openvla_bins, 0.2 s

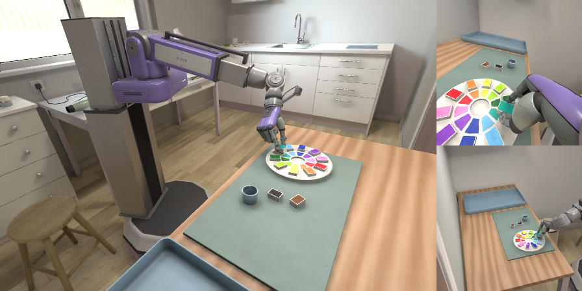R 212 0 773, 38 91 15, -71 39 -59, 3, tips 15 29 122, 16 63 122, 7 32 70, -8 28 64, -17 31 57. Base. Camera 1245, -6 -87 -48

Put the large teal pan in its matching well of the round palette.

126 130 136 130 131 130 0 128 128 128 128 128 128 128 128 128 128 128 128 128 128 128 128 128 128
